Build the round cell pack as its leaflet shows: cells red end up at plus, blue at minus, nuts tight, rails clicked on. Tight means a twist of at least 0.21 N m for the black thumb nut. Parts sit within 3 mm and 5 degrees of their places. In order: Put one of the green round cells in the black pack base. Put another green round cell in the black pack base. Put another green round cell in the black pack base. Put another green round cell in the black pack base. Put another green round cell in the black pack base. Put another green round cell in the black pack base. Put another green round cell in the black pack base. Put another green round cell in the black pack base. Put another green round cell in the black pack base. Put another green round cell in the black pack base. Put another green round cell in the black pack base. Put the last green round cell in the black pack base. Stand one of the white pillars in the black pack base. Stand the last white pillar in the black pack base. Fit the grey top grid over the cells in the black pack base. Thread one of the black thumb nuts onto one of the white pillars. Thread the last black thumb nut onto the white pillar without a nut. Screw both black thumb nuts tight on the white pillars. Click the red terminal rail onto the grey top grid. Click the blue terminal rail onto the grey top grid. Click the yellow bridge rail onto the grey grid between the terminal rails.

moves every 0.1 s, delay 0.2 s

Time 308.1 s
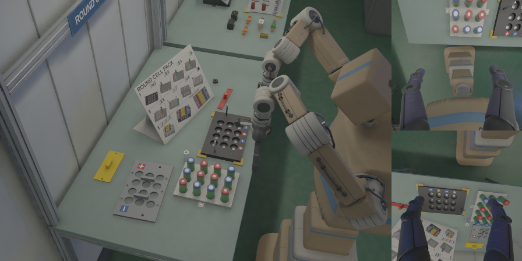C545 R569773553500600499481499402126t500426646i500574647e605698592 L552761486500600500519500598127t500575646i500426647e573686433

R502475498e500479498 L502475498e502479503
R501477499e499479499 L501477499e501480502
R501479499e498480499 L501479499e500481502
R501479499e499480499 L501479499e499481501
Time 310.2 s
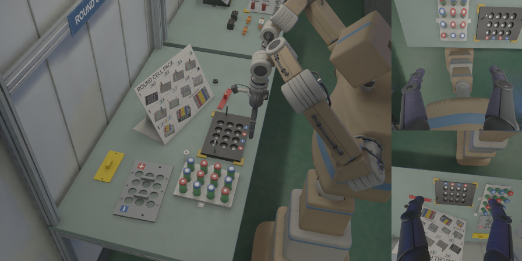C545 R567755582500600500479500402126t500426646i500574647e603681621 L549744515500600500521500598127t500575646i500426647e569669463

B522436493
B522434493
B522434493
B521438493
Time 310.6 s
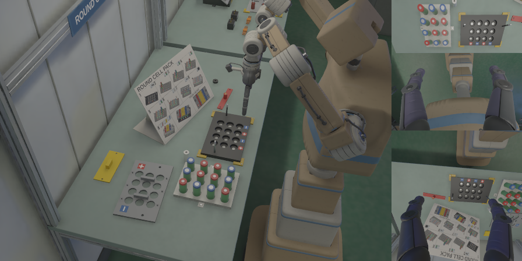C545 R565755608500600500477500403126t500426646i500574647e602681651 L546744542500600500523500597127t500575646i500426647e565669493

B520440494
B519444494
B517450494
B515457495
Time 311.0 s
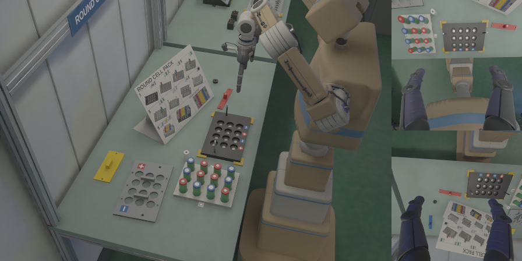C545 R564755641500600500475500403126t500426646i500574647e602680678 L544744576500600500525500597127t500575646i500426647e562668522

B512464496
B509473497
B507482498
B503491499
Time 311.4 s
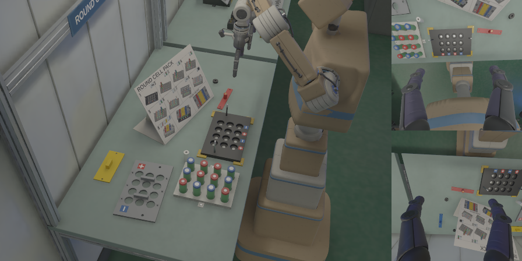C545 R564756658500600499474500404126t500426646i500574647e602680695 L542744592500600500526500596127t500575646i500426647e560668539

hold
hold
hold
hold
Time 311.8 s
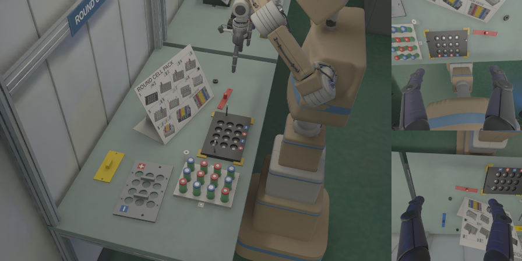C545 R564755661500600500473500404126t500426646i500574647e602680698 L542744596500600500526500596127t500575646i500426647e559668542

hold
hold
hold
R500499499t500501500i500499500 Lt500499500i500501500
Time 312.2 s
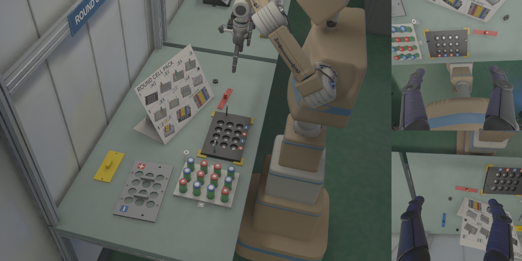C545 R564756662500600500473500404126t500426646i500574647e603681698 L542744596500600500527500596127t500575646i500426647e560669542

R492499504501496501500t500512500i500488500e498497495 Lt500488500i500512500
R482500511503491502500e497492490 Li500512500
R470502520504485503500t500511499i500489499e495488485 Lt500489500i500511500
R462503528505481504500t500507499i500490499e494487483 Lt500493500i500511500
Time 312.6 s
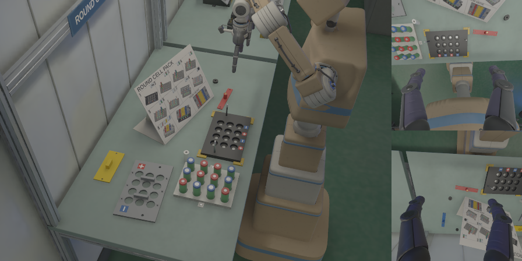C545 R560756664499600501480501402112t500435647i500564647e602679696 L542744596500600500526500596113t500565646i500436647e560669542

R459502535505479505500t500506500i500489500e493494487 Lt500494500i500511500
R461501538505479506500t500505500i500488500e491504495 Lt500495500i500511500
R463502541505478507500t500506500i500488500e491510501 Lt500494500i500511500
R465503542505478507500t500507500i500488500e491512503 Lt500493500i500511500
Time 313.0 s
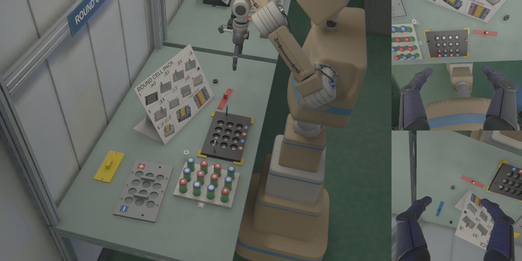C545 R545757677494600506505506400094t500443646i500554647e599677691 L542744596500600500526500596095t500557646i500446647e560669542

R467503543505479507500t500508500i500488500e490516505 Lt500492500i500511500
R470502539504482507500t500508500i500488500e490520507 Lt500492500i500511500
R477501531503486506500t500508500i500489500e491518506 Lt500492500i500512500
R485500520502490505500t500508500i500495500e493513504 Lt500492500i500505500
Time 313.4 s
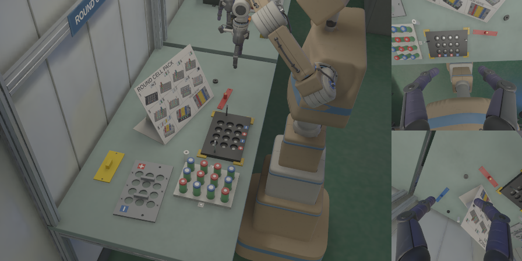C545 R529759695483598507535513407072t500451646i500539647e595683693 L542744596500600500526500596074t500549646i500459647e560668542

R493499510t500508500i500496500e496507501 Lt500493500i500505500
R499499502501498501500t500511500e497504499 Lt500489500i500504500
Rt500503500i500493499 Lt500497499i500506499
Rt500513498i500477494 Lt500487497i500523494
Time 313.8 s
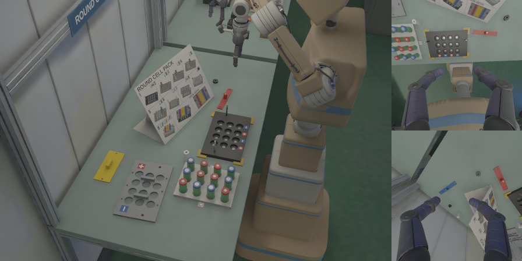C545 R523760704477597506546517413054t500461646i500532647e594686695 L542744596500600500527500596056t500539646i500467647e560668542

Rt500504499i500495499 Lt500496499i500506499
Rt500515497i500486496 Lt500485497i500515495
R502498498t500498501i500512503 L502499498t500501501i500488502
R502497497 L502498497i500489502
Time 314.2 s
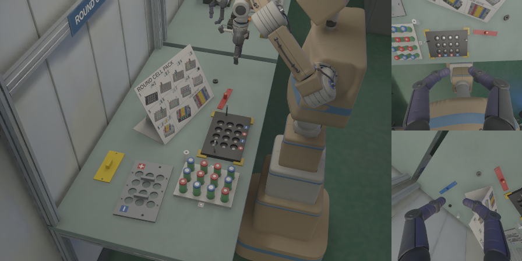C545 R523760703477597507546517413031t500471645i500519644e594686695 L542744596500600500526500596032t500529645i500481644e560668542

L502498497
R502498497i500506501 Lt500503501
hold
hold
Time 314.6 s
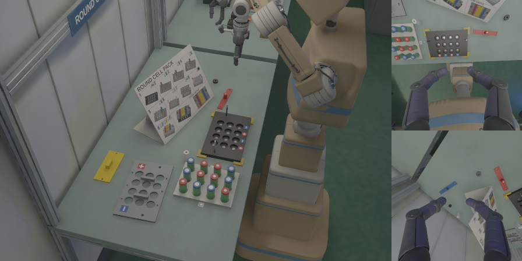C545 R523760703477597507546517413042t500470646i500528647e594686695 L543743596500600500526500596042t500530646i500471646e560668542

L494508492500497500500e496502496
L485518483500494500500e488506489
L476529474500491500500e478513483
L469536468501489500500
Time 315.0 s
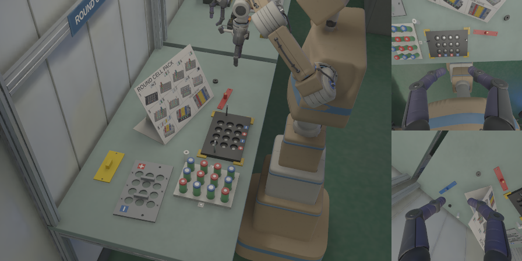C545 R523760703477597507546517413044t500470646i500530647e594686695 L539747593500600499522500597044t500531646i500470646e557669539

L467540466501487500500
L468541464500487501500
L471541463500487501500
L474540462500487501500
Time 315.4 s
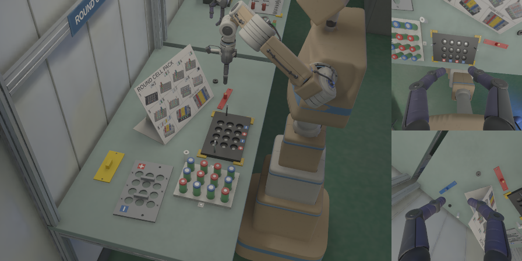C545 R523760703477597507546517413044t500470646i500530647e594686695 L527763581501600500506500600044t500531646i500470646e545679529

L478541459500487501500
L481542457500487500500
L484542454500486500500
L488541453500486501500
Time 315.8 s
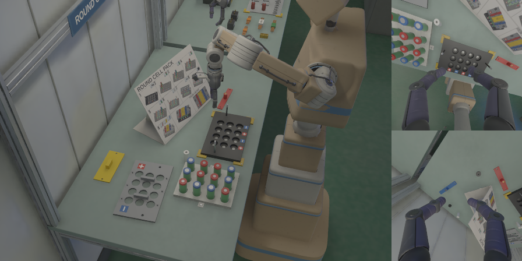C545 R523760703477597507546517413044t500470646i500530647e595686695 L515784562501600500484500599044t500531646i500470646e537690517

L492541452500487501500e493532463
L495539453500488501500e495539463
L496540452500487501500
L497537455500488501500
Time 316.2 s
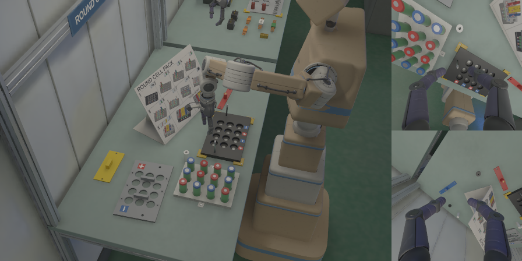C545 R523760703477597507546517413044t500470646i500530647e595686695 L510802541501600500465500594044t500531646i500470646e534705500

L498529465500491501500
L499519476500493501500e503519484
L500508488e502513491
L501502496e500505498
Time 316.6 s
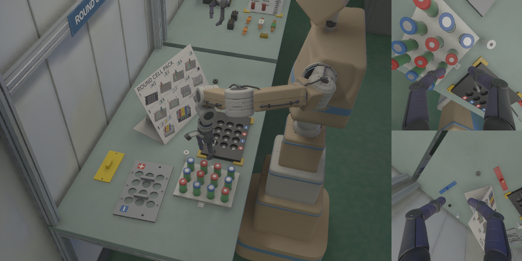C545 R523759703477597507546517413044t500470646i500530647e595685695 L509815527500600500452500588044t500531646i500470646e536714489

Le499502502
hold
hold
hold
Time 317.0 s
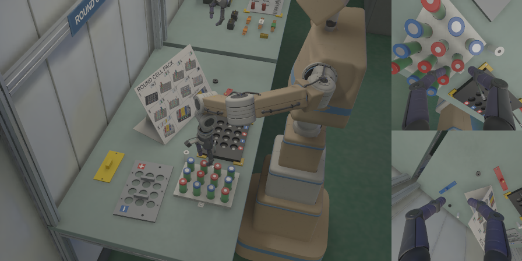C545 R523759703477597507546517413044t500470646i500530647e594685695 L509816525500600500451500587044t500531646i500470646e536716488

L502498501
L502498502
hold
hold
L501498500
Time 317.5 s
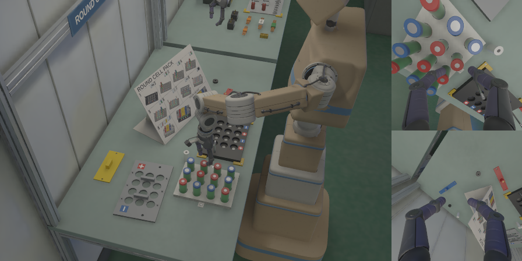C545 R523760703477597507546517413044t500470646i500530647e595685695 L509816525500600500451500587044t500531646i500470646e536716489

hold
L501504500
L502515500
L502522500
L501522500500500500500
L501515499
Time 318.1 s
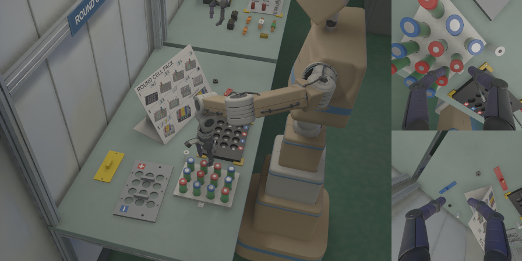C545 R523759703477597507546517413044t500470646i500530647e595686695 L509822525500600500451500587044t500531646i500470646e536719490

L501505500
hold
hold
L501499499t500495500i500504500
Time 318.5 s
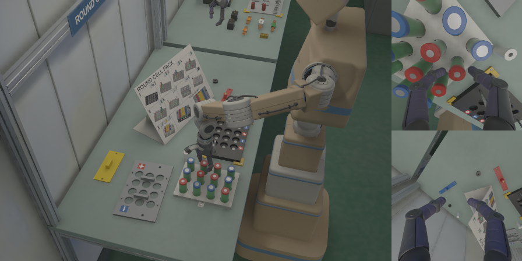C545 R523759703477597507546517413044t500470646i500530647e595685695 L509827525500600500451500587044t500531646i500470646e535722491

hold
Lt500495500i500504500
Lt500495500i500504500
Lt500495500i500504500
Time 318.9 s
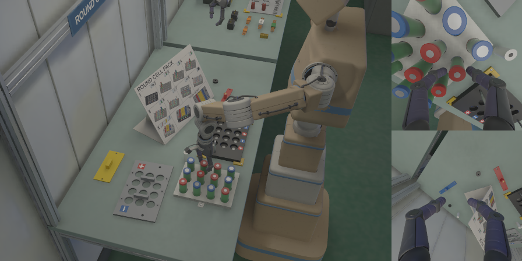C545 R523759703477597507546517413044t500470646i500530647e595685695 L509827525500600500451500587036t500526646i500474646e535722491

Lt500495500i500504500
Lt500501500i500504500
Lt500496499i500505499
Lt500490497i500513496
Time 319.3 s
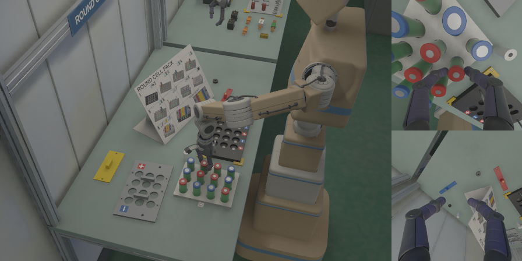C545 R523760703477597507546517413044t500470646i500530647e595685695 L509827525500600500451500587031t500524646i500477646e535722491

Lt500483494i500520493
L502496500t500484494i500521492
L502486500t500484494i500523492
L502474502
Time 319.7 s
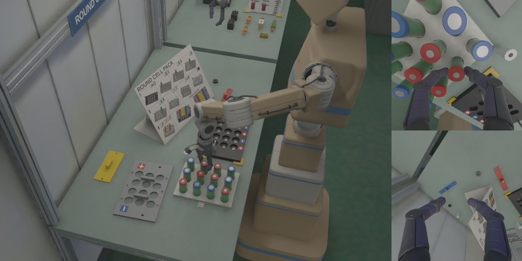C545 R523760703477597507546517413044t500470646i500530647e595685695 L509826525500600500451500587027t500521646i500478646e535722491

L504462511
L508456522
L512460536
L515469547
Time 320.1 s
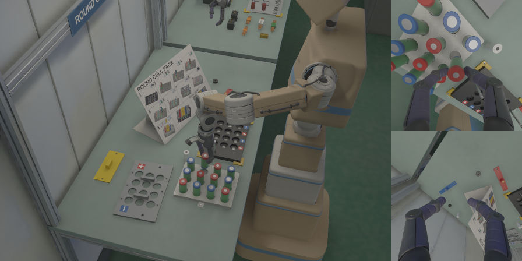C545 R523759703477597507546517413044t500470646i500530647e595685695 L511810532499600500451499587027t500521646i500478646e536714491

L516474553
L517479553e494489545
L517494552e495498546
L516513546e496512545
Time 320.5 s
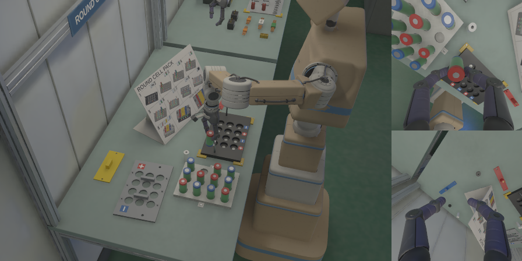C545 R523760703477597507546517413044t500470646i500530647e594686695 L516801552500600500451500587027t500521646i500478646e533708506

L511532532e497523536
L506543515
L503540505
L501526500
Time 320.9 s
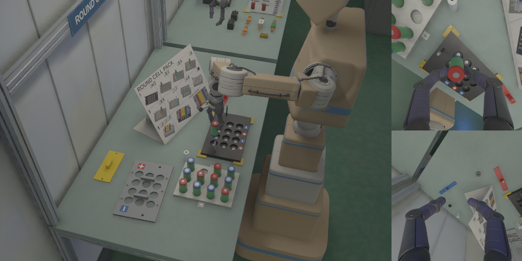C545 R523760703477597507546517413044t500470646i500530647e595686695 L521816567501600499451501587027t500521646i500478646e531716521

L501513498
L501503498
hold
hold
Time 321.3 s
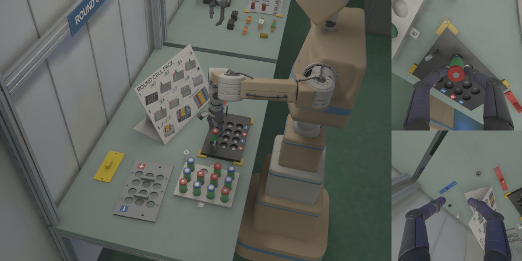C545 R523759703477597507546517413044t500470646i500530647e595686695 L521821567500600500451500587027t500521646i500478646e531721523

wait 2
L500498498
hold
L501499498
hold
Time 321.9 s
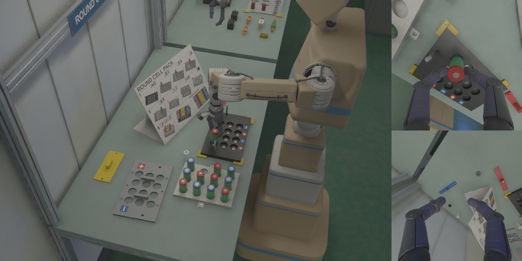C545 R523760703477597507546517413044t500470646i500530647e595686695 L521821567500600500451500587027t500521646i500478646e531721522

hold
L500499499499500499500
L500501500499500498500
L500503501
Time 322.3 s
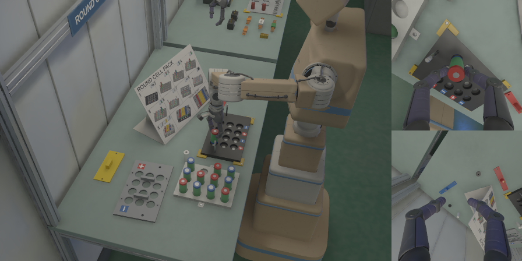C545 R523760703477597507546517413044t500470646i500530647e595686695 L521821567501600499451501587027t500521646i500478646e531722523

L500506500499500499500
L501509499
L501510499
L501505499
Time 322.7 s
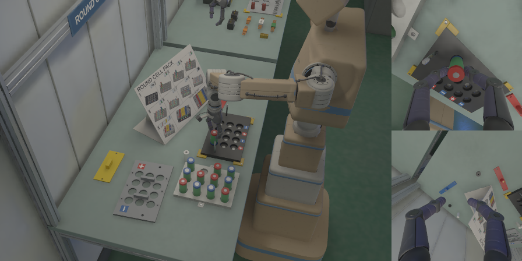C545 R523760703477597507546517413044t500470646i500530647e595686695 L521825567503600498451503587027t500521646i500478646e532724525

hold
hold
Lt500489496i500518493
L501496498t500496499i500506498
L501489498t500501500i500499500
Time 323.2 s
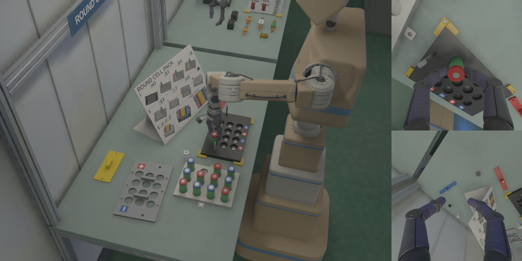C545 R523760703477597507546517413044t500470646i500530647e595686695 L520826567502600498451503587027t500521646i500478646e532725526

L501481498t500503500i500497500
L501471492t500505500i500495500
L502466482t500508500i500493500
L503475464501500500500t500506500i500495500
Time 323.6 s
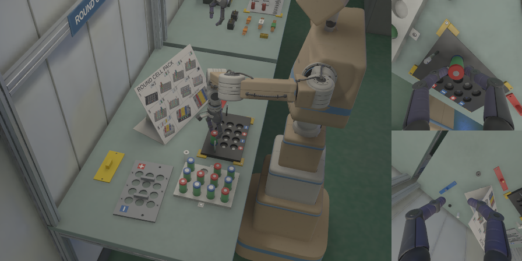C545 R523760703477597507546517413044t500470646i500530647e595686695 L520819566502600498451503587033t500524646i500475647e531720523

L504491448i500498500
L504498442500500500500
L504499441500500501500e510495450
L504499442
